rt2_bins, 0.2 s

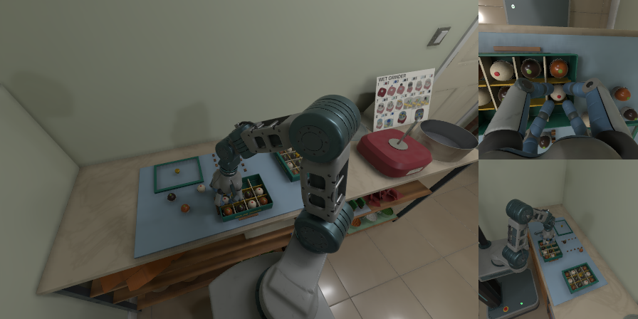R 421 76 57, 0 12 -99, 69 72 8, 30, tips 0 -24 157, 25 0 158, 0 25 158, -24 0 157. Base. Camera 17 140 705, 66 -20 -73, -29 -96 0

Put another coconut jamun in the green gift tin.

0 128 128 128 128 128 128 202 128 127 128 128 128 128 128 128 128 127 128 128 128 128 128
